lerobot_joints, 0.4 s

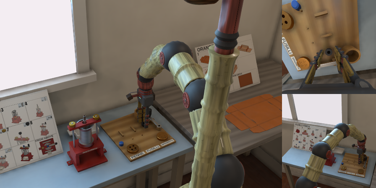R joints 26 48 26 60 0 47 84, 682 -320 42, -1 0 -100, 94 -35 -1, 42. Torso joints 272. Camera -304 641 1118, 61 -57 -55, -67 -74 3
{"j1.pos": 26.2, "j2.pos": 47.7, "j3.pos": 25.9, "j4.pos": 59.5, "j5.pos": -0.3, "j6.pos": 46.8, "j7.pos": 84.2, "grip.pos": 32, "t1.pos": 272.0}

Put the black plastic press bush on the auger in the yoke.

{"j1.pos": 26.2, "j2.pos": 47.8, "j3.pos": 25.9, "j4.pos": 59.5, "j5.pos": -0.2, "j6.pos": 47.0, "j7.pos": 84.2, "grip.pos": 2, "t1.pos": 272.0}
